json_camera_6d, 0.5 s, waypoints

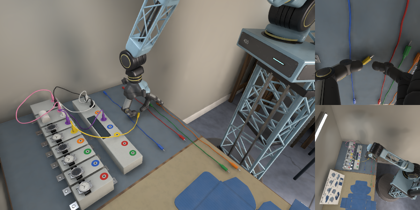R -94 35 905, 2 81 58, 76 -39 52, 21, tips 0 -23 158, 30 125 157, 0 21 160, -30 124 157. Base. Camera 612, 9 -79 -61
{"arm": {"position": [-0.094, 0.035, 0.905], "rotation": [-0.654, -0.432, 0.621, 0.756, -0.393, 0.523], "gripper": 0.021, "thumb": [0.000, -0.023, 0.158], "index": [0.030, 0.125, 0.157], "middle": [0.000, 0.021, 0.160], "ring": [-0.030, 0.124, 0.157]}, "base": [0.000, 0.000, 0.000]}

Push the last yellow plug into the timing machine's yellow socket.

{"arm": {"position": [-0.092, 0.021, 0.894], "rotation": [-0.656, -0.423, 0.625, 0.755, -0.396, 0.523], "gripper": 0.021, "thumb": [0.000, -0.023, 0.158], "index": [0.030, 0.125, 0.157], "middle": [0.000, 0.021, 0.160], "ring": [-0.030, 0.124, 0.158]}, "base": [0.000, 0.000, 0.000]}
